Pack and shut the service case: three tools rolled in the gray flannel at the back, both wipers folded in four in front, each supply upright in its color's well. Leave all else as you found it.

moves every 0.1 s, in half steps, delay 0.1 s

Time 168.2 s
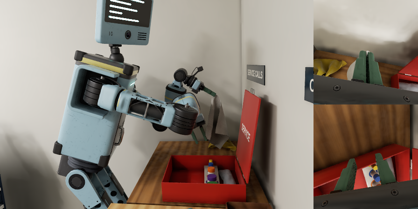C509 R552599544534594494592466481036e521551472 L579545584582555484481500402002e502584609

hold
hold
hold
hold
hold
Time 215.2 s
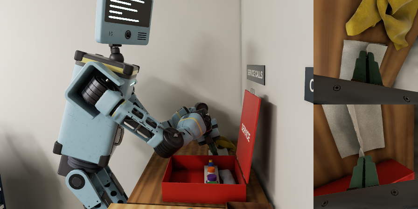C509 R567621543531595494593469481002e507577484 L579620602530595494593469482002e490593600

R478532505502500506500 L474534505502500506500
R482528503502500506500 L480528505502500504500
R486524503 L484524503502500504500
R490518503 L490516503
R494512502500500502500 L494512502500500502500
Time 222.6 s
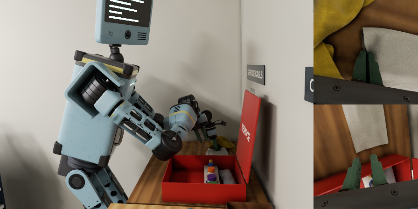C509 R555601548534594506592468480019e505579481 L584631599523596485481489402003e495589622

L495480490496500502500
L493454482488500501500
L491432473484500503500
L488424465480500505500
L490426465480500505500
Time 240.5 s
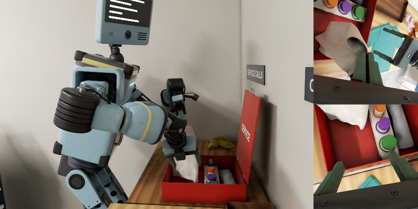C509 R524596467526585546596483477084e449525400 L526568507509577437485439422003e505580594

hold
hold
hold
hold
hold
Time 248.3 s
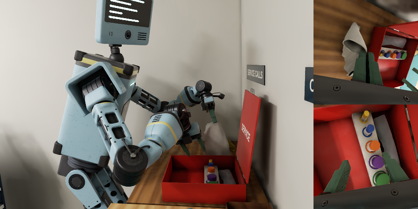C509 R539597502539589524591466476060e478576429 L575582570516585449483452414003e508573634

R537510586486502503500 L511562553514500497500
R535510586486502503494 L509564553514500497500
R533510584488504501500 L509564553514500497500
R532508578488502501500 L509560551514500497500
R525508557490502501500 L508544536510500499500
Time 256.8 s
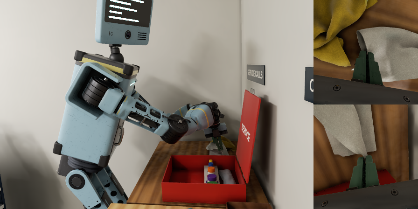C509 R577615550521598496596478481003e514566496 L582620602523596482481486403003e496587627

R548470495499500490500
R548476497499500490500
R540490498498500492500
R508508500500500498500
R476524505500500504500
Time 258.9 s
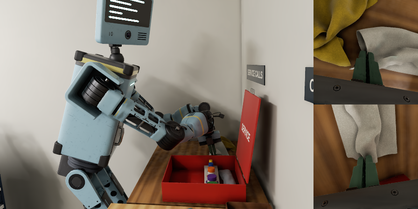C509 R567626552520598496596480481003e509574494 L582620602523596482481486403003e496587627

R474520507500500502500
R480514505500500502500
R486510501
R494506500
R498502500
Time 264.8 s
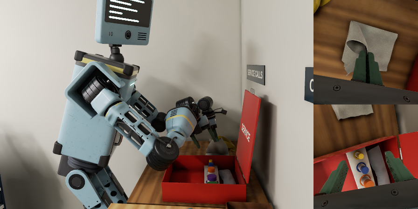C509 R555598527542590510589460479071e501579458 L577610573525597491481496402003e501586613

L489548447510500499500
L491546453510500499500
L492536464508500498500
L495524476504500498500
hold
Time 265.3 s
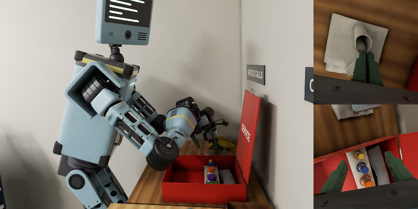C509 R555598527542590510589460479071e501579458 L575621561526597500481505402003e499587604

L500502498
hold
hold
R495500488502500500500 L500500500502500500500
R488500471504500500500 L500498502504500500500
R479498449508498500500 L500494502506500498500
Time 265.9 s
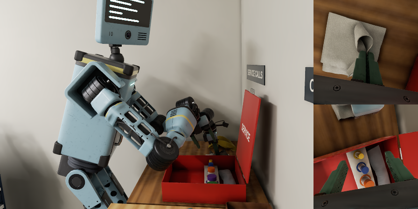C509 R555598526542590511589461479071e500579457 L575622560526597500481506402003e499587603

R474498430510498501500 L502492504506500498500
R468498420512498501500 L502492504508500498500
R467498416512496501500 L502492506510500499500
R467498416512496503500 L500492504510500499500
R466498418512496503500 L500494504510500497500
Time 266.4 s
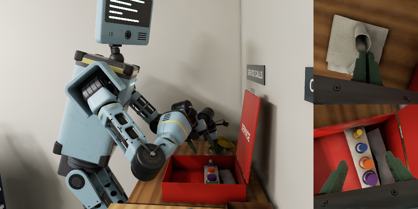C509 R547597508542589520590463477071e486578437 L575620561527596507481513403003e500586602

R468498426512498503500 L500494504516500497500
R469498436510498503504 L502494504522500495500
R473500446508498504500 L502494502528500494500
R475500453508498504503 L500496504532500494500
R474500455506498504500 L500498504532500494500
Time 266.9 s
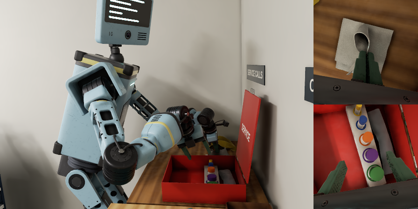C509 R539597489539587530591468475075e468568418 L575618562531592523482530406003e502584600

R472500454506498504500 L502496502532500494500
R474498457508498504500 L500496500532500494500
R474498457508496504505 L500494502534500494500
R474500457508498504500 L500494500532502494500
R476500461506498504500 L502494500528500494500
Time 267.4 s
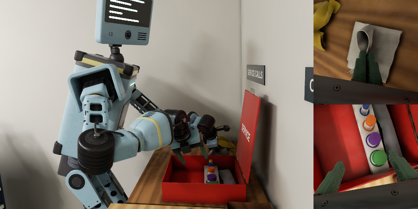C509 R532596477535586536593472475083e455553406 L575617563536579550484558420003e505580593

R482500471504498504500 L500494500522500495500
R489500481 L500496502514500497500
R497500490502500502500
L500500500502500500500
hold
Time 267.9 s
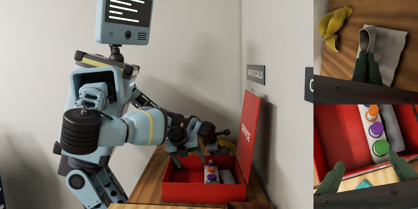C509 R528596470533586540594476475083e450539402 L576616563539567563487572432003e505578588

hold
hold
L500504498496500500500
L498510496490500501500
L498518492480500505500
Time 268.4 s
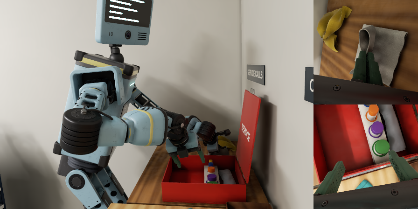C509 R528596470532586540594476475083e450539402 L575617562539568562487571430003e505578588

L497524486472500506500
L495528484468500506500
L497530482468500506500
L497532482468500506500
L495532480470500506500
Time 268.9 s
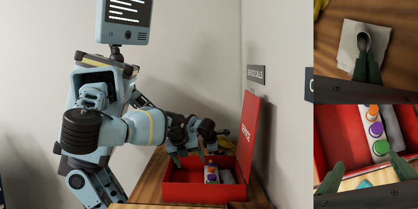C509 R528596470532586540594476475083e450539402 L575624558534584541483549414003e503581591

L495526484476500505500
L499516490486500503500
L500508496494500502500
hold
hold
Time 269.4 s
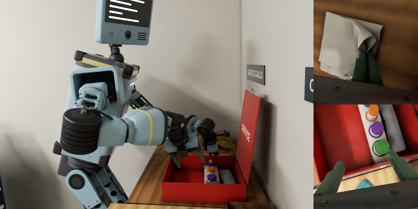C509 R528596470532586540594476475083e450539402 L574628556532591528482535408003e500584593

hold
L498500498494500502509
L498500498488500501521
L500498498486500503500
L500498498486500503500
L498498492484500503500
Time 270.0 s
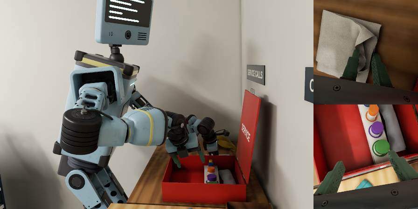C509 R528596470532586540594476475083e450539402 L574628555530593522482528406024e500585595

L497500488484500503500
L499500490490500501500
L500500496
hold
hold
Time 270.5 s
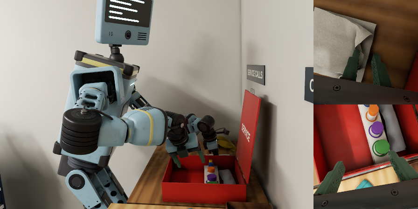C509 R528596470532586540594476475083e450539402 L574628553529595512481518403024e498586596

L500498502496500502500
L502498506490500501500
L503498512486500503500
L501498514482500505500
L497498512482500505500
L489500509482500503500
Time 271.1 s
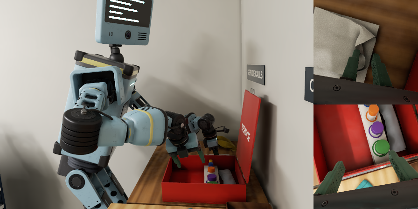C509 R528596470532586540594476475083e450539402 L574627555526596502481507402024e498588599

L476502505486500501500
L464506502490500501500
L460506498494500502500
L460504494
L459504490
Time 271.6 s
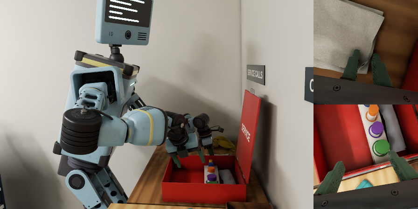C509 R528596470532586540594476475083e450539402 L567628556525596491481495402024e491593603

L459502488
L461500488e478512507
L463496488
L474476495
L492454502500500500507
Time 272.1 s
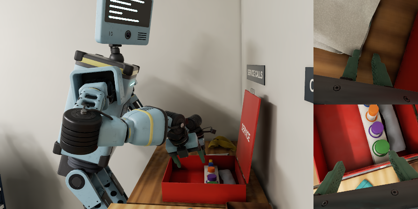C509 R528596470532586540594476475083e450539402 L556628553525596491481496402024e484597604

L526442509502500500500
L549444515506500500509
R500500500 L553454515508500498500
L541468512
L524484507502500500500
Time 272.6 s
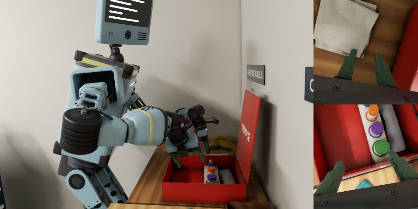C509 R528596470532586540594476475083e450539402 L563615556525597494481499402033e492592603

L508494502
hold
hold
R504500506502504500497 L508500508500500498500
R509500517502510502490 L517500517
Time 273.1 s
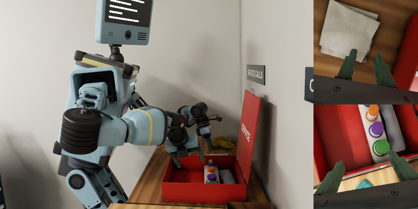C509 R528596470532586540594476475083e450539402 L566613557525597495481500402033e495590603

R514500531504518506500 L530498532500500496500
R522498541505526510491 L542496542498500494497
R525498549507532510500 L549498551498500492500
R527498552507532510492 L551498555498500492500
R525498551507532510500 L551496555498500492500
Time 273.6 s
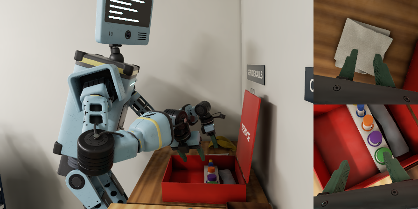C509 R533596480535586537587485454057e456556408 L576612567530595494481500402030e498588608

R525498551507532512491 L551494553498500492500
R525498551507532512500 L551496553498500492500
R525498551505532510491 L553496555498500492500
R525500551505534510500 L551496553498500492497
R525500551507534510496 L549496551498500492500
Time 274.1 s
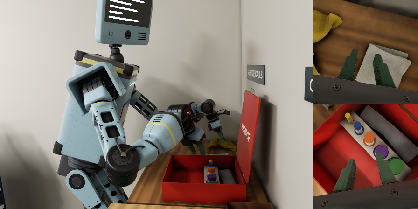C509 R540596494536588531571497429038e470572421 L590611582537593493481500402030e502585615

R525502551509532511500 L540496542498500492500
R525504551507532510500 L530498532
R527504552507532510500 L517498517500500496500
R529506552507534510500
R527510552507534510500 L500500502
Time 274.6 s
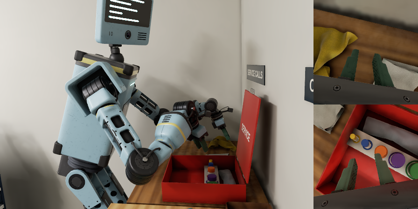C509 R547597508536590527546508411034e483581439 L598610590541591492481500402027e505581619

R527508552508532508500 L500500500
R527508552510532509500
R529508550510534509500
R529508550508534508500
R529508552508532508500
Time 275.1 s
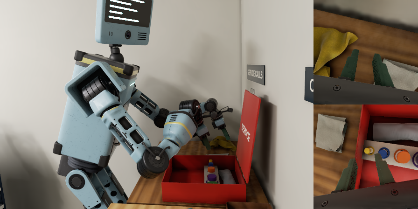C509 R554599522535591522515518403034e491586457 L598610590542591492481501402027e505581619

R527508552508532508500
R527510552508532508500
R529518554506528508500
R529530554502522508500
R531546556496512506500
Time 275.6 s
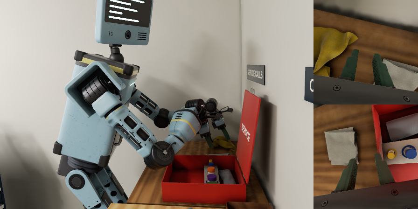C509 R562603537533593517485523404034e497587475 L598610590541591492481501402027e505581619

R531560556492504506500
R531564556490502505500
R529562552490500503500
R522548539494498502500
R513532523496498502500
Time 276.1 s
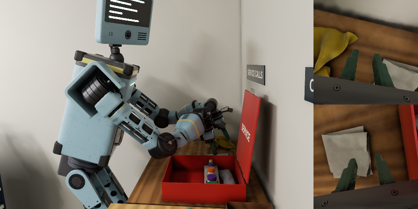C509 R569619551529596508480514403034e501583491 L598610590541591492481501402027e505581619

R507514510
hold
hold
hold
R500518498502508500500
R502536498504514502500
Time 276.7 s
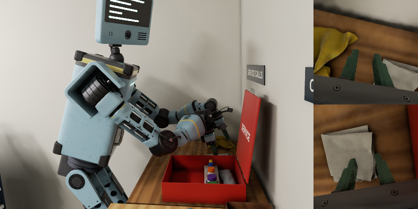C509 R571622553528596507481512403034e502581495 L598610590542591492481500402027e505581619

R502540498504514502500
R504532500504510500500e496504500
R500528500502506500500
R500520498
R500516500
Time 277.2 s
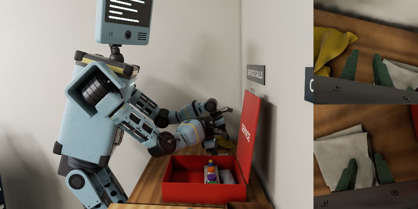C509 R571631553528596506471515405034e500583496 L598610590541591492481500402027e505582619

R500512502
hold
hold
hold
R500504502500500500488
R502504504502500500477
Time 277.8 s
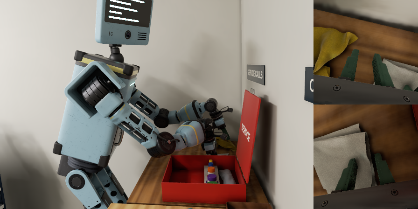C509 R571633553528596506471515405034e500583497 L598610590542591492481500402027e505581619

R502502506
R502502506500500500494
R502504504500500500494
R502506502
hold
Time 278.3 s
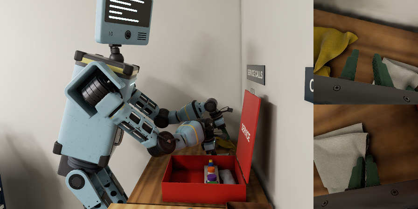C509 R571633554528596507471515405005e500583498 L598610590542591492481500402027e505581619

hold
R500506500498500500490
hold
hold
R500506496500500502500
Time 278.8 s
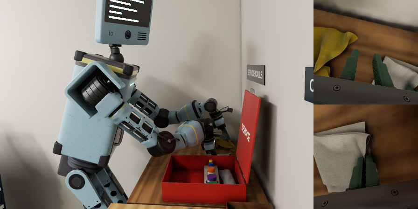C509 R571633555528596507471515405003e500583498 L598610590541591492481500402027e505581619

hold
hold
R500500500500500500500
R500490502502500500500
R502472506506498498500
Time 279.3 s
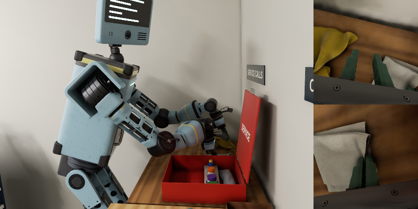C509 R571632555528596507471516405003e500583498 L598610590541591492481500402027e505581619

R503454512510496497500
R503442516512494497500
R503442518514494497500
R501454516512496497500
R501470512508498498500
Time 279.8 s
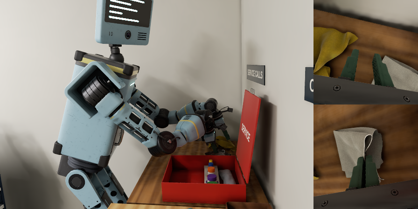C509 R572620559530594518476526407003e501582496 L598610590542591492481500402027e505581619

R500486506
hold
R500500500
hold
R500502500
R500510496
R498522492500502500500
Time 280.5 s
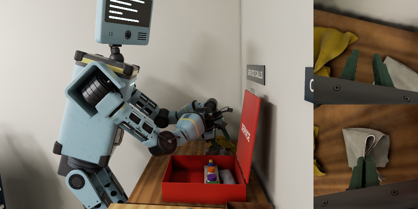C509 R572617560530593521476529407003e501582497 L598610590541591492481500402027e505581619

R499536486498504502500
R497542484496504502500
R499538484496504502500
R499532484e497504490
R499528486496502500500e499502490
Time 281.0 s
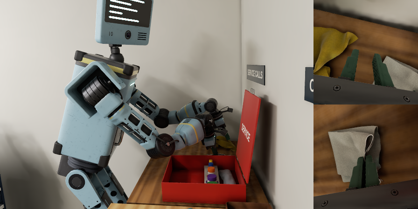C509 R572626556530594517473526407003e499584495 L598610590541591492481500402027e505581619

R497524488496502502510
R497516490496502502506
R498508492494502502507
R498504494494500502500
R498500494494500502512
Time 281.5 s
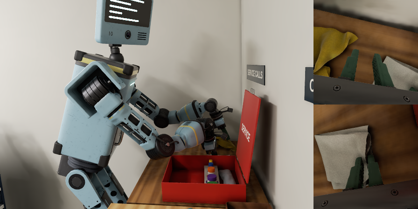C509 R571631553529595513471521407017e499585494 L598610590541591492481500402027e505581619

R497498490492500502500
R497496486492500502500
R495496480490500501500
R493494478490500501506
R491480487490500501500
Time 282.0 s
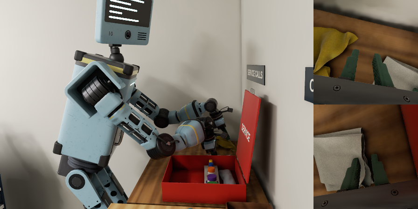C509 R570630549527596505471513405028e499584494 L598610590541591492481500402027e505581619

R490466497490500501500
R494472504e522480493
R496490504e529474476
Re532472470
R498502500500500502500e532470472
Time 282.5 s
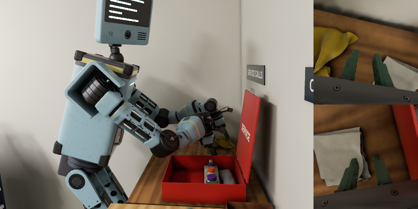C509 R568625548527596500471508405028e503581491 L598610590542591492481500402027e505581619

R498502500e532466474
Re529464478
R500502500e527464479
R500496508500498502506e526464493
R500478532496500502500e525464527
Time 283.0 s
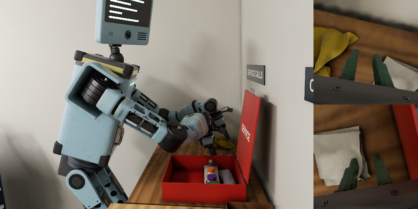C509 R569625548527596499471508405030e511572484 L598610590542591492481500402027e505581619

R503462558492500502500
R506468578488500503500
R511478583488500503500e506450610
R512486571492500502500
R509490547496500500500
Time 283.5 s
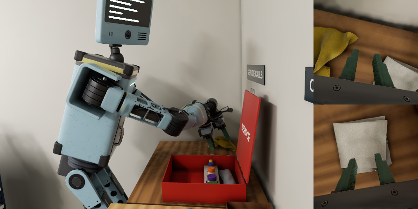C509 R570618566524597491471499404034e515561503 L598610590541591492481500402027e505581619

R503496522
hold
hold
hold
R496490492500500498500
